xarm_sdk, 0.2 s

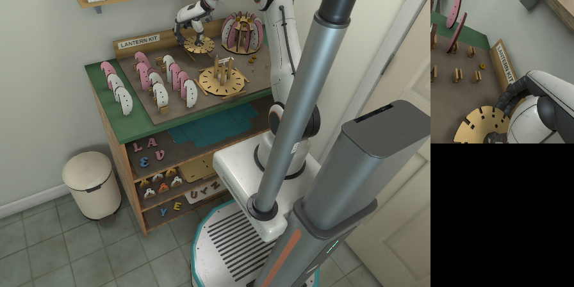R 791 -29 962, 11 -10 -99, 70 71 1, 45, tips 22 31 176, 33 97 178, 9 96 178, -15 61 80, -31 59 72. Base. Camera -336 526 1699, 55 -37 -75, -49 -87 7
arm.set_servo_cartesian([791.0, -29.3, 962.0, 179.6, 8.9, 135.2])
arm.set_gripper_position(278)
arm.move_thumb(21.6, 30.5, 176.3)
arm.move_index(33.2, 96.6, 178.1)
arm.move_middle(9.3, 96.3, 177.7)
arm.move_ring(-14.8, 61.0, 79.6)
arm.move_little(-31.3, 59.5, 72.4)
base.move(0.0, 0.0, 0.0)

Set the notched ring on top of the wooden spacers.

arm.set_servo_cartesian([748.7, -37.3, 997.5, 179.9, 8.4, 130.5])
arm.set_gripper_position(185)
arm.move_thumb(22.4, 46.2, 173.4)
arm.move_index(32.3, 88.8, 176.5)
arm.move_middle(9.0, 89.2, 175.6)
arm.move_ring(-15.1, 61.5, 79.2)
arm.move_little(-30.6, 59.4, 72.4)
base.move(0.1, -0.1, 0.0)
